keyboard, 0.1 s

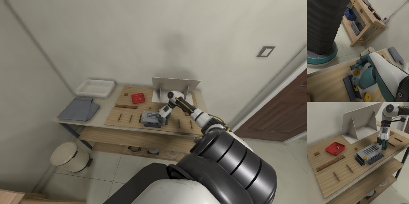R 86 681 462, 0 100 1, -86 1 -51, 31, tips 15 23 124, 24 70 125, 6 69 125, -10 40 66, -22 39 60. Base. Head -39 45. Camera 760, 0 71 70, 100 0 0

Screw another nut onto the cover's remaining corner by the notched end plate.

> a1 w1 q5
